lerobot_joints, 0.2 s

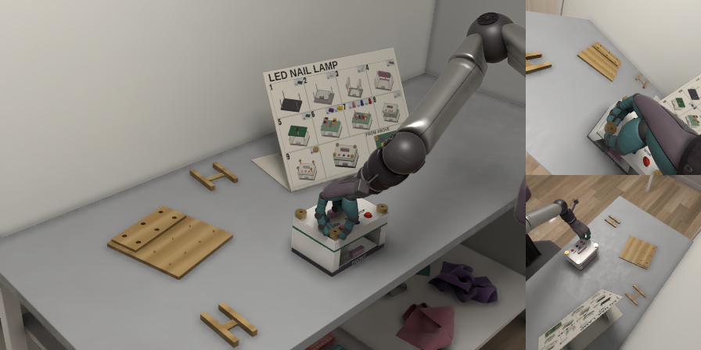R joints 21 89 64 116 39 -69 -78, 455 230 107, 0 0 -100, 98 19 0, 17, tips 15 31 124, 24 63 125, 6 63 125, -10 42 56, -22 41 51. Torso joints 813. Base. Camera -275 1161 891, 62 -61 -49, -69 -73 3
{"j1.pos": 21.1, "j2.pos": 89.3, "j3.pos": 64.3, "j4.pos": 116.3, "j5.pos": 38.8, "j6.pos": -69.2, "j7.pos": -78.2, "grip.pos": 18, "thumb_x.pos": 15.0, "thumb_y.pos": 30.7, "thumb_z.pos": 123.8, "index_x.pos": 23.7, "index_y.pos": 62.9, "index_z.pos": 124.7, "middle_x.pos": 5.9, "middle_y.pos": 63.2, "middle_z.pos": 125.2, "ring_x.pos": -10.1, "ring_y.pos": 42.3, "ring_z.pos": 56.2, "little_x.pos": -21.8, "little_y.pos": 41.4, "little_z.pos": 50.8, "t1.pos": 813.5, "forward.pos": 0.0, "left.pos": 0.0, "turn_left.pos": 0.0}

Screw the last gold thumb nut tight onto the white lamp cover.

{"j1.pos": 18.8, "j2.pos": 90.1, "j3.pos": 65.2, "j4.pos": 115.5, "j5.pos": 40.2, "j6.pos": -75.1, "j7.pos": -73.2, "grip.pos": 2, "thumb_x.pos": 17.8, "thumb_y.pos": 42.7, "thumb_z.pos": 120.7, "index_x.pos": 22.7, "index_y.pos": 57.2, "index_z.pos": 122.9, "middle_x.pos": 5.8, "middle_y.pos": 56.9, "middle_z.pos": 123.0, "ring_x.pos": -10.5, "ring_y.pos": 42.1, "ring_z.pos": 56.4, "little_x.pos": -21.1, "little_y.pos": 40.6, "little_z.pos": 51.4, "t1.pos": 813.6, "forward.pos": 0.0, "left.pos": 0.0, "turn_left.pos": 0.0}
